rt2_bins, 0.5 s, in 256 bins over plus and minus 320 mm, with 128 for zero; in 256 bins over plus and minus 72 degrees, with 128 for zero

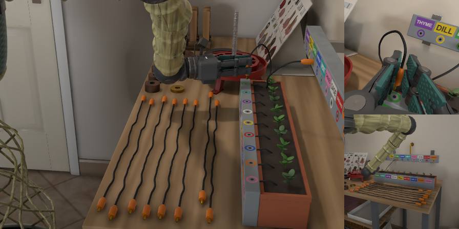R 869 -7 147, 100 3 0, 3 -100 0, 13. Base. Camera 494 -1295 642, 11 89 -45, 99 -12 0

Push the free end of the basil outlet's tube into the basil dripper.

0 126 126 123 127 129 128 255 128 128 128
